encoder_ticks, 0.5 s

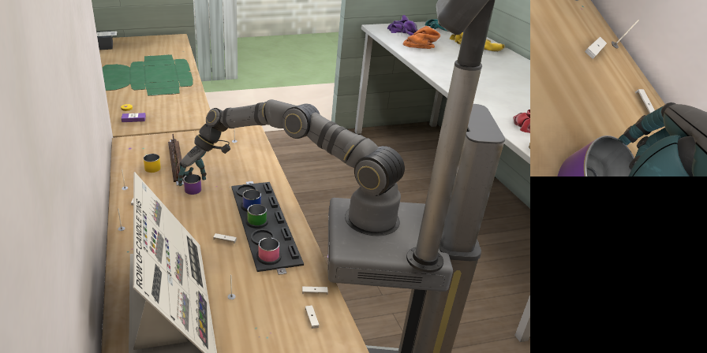R joints 35 70 12 43 28 55 -80, 619 -217 39, 0 0 -100, 83 55 0, 46, tips 12 -1 105, 12 80 105, 5 36 62. Torso joints 588. Base. Camera 240 1217 971, 8 -84 -53, -99 -10 1
2451,2839,2180,2534,2364,2678,1142,46,12,-1,105,12,80,105,5,36,62,588,0,0,2048

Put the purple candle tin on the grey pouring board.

2451,2839,2180,2534,2364,2678,1142,35,12,7,104,12,69,105,5,36,62,588,0,0,2048
